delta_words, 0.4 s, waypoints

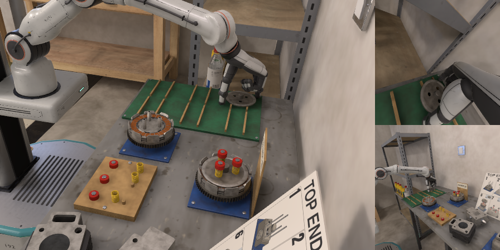R 215 545 1005, 0 100 0, 92 0 39, 84, tips 21 -5 177, 21 138 178, 9 62 105, -14 57 93, -30 55 85. Camera 1374, 3 56 83, 100 -5 0

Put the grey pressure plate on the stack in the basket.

R down 5 tipaway 0 close 16t500512500i500488500m500500499r500500500l501500499
